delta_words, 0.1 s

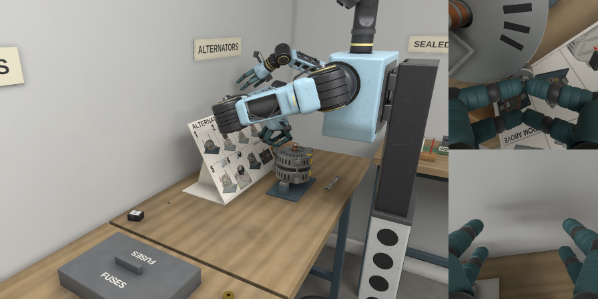R 108 235 1548, -62 61 49, 63 0 78, 87, tips 19 -52 131, 19 52 131, -19 52 131, -19 -52 131. L 188 423 1204, -6 99 16, -95 -1 -32, 1, tips 19 9 109, 19 -9 109, -19 -7 109, -19 7 109. Base. Camera 565, 0 34 94, 100 0 0

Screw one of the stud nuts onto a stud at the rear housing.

R right 0 tipaway 0 close 1t500500500i500501500m500500500r500499500 L down 1 tipaway 0 close 1t500496498i500504497m500503498r500497498 B500500500
